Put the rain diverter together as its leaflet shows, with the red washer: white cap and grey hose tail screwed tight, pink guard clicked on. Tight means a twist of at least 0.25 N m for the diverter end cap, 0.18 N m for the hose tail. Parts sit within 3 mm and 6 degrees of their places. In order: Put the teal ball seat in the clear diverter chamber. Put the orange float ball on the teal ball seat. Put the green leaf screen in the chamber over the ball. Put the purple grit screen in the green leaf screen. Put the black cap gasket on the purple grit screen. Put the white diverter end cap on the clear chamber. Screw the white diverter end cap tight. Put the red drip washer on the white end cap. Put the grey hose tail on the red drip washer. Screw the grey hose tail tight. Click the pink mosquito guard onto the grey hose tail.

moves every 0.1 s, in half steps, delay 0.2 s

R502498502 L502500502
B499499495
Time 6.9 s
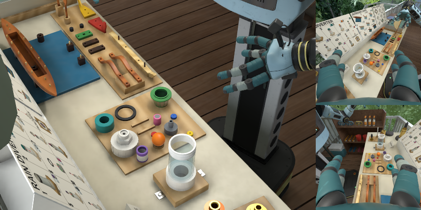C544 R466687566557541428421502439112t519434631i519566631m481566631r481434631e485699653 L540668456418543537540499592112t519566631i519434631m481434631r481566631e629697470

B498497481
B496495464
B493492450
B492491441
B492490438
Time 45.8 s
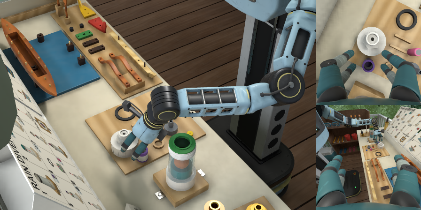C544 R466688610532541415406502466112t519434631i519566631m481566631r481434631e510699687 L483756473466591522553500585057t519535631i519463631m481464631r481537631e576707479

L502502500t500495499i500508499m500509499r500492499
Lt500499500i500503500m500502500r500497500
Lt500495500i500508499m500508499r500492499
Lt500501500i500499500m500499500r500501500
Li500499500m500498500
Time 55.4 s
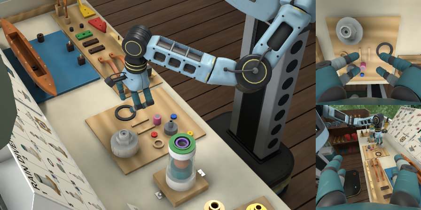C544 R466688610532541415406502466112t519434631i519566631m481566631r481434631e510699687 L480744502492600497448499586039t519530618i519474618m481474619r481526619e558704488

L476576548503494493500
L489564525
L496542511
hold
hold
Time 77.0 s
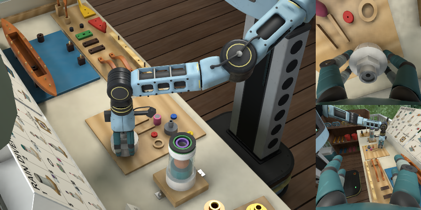C544 R466688610532541415406502465112t519434631i519566631m481566631r481434631e510699687 L473761482500600500508500400063t519539631i519460631m481460631r481539631e549695491

L507360496502460500500t500484498i500527495
L512356489502456500500
L526364472500450500500e510460473
L543376454500442500500e522468469
L562400431500436500500e539470456
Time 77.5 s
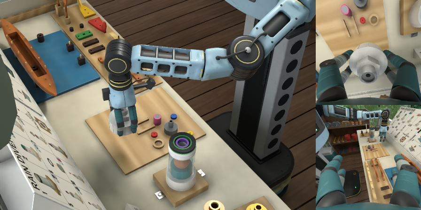C544 R466688610532541415406502465112t519434631i519566631m481566631r481434631e510699687 L474739481500600500529500404063t519539631i519460631m481460631r481539631e551688485

L577424415502432500500e559460444
L589452402502432500500t499484498m500526496r500475496e573466441
L595472395502432498500
L599484392502432498500
L597488392502434498500
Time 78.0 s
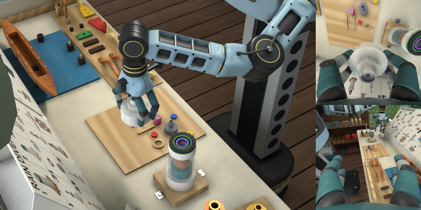C544 R466688610532541415406502465112t519434631i519566631m481566631r481434631e510699687 L484718470499600500566500425063t519539631i519460631m481460631r481539631e560681475

L595490395500436500500
L589492402500442500500
L571504425500454500500
L548514448500468498500
L526516472
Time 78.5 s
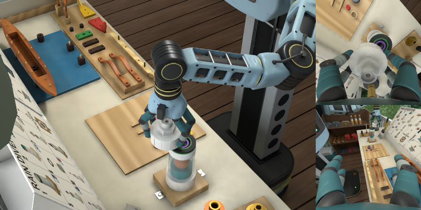C544 R466687610532541415406502465112t519434631i519566631m481566631r481434631e510700687 L505715445499600500594501467063t519539631i519460631m481460631r481539631e576680467

hold
hold
L504500501498498500500
hold
hold
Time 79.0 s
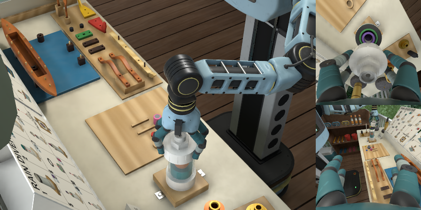C544 R466688610532541415406502466112t519434631i519566631m481566631r481434631e510700687 L510717438500600501598500481063t519539631i519460631m481460631r481539631e580680466

hold
hold
hold
L500498502
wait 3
L507500521
L511500539500502500500
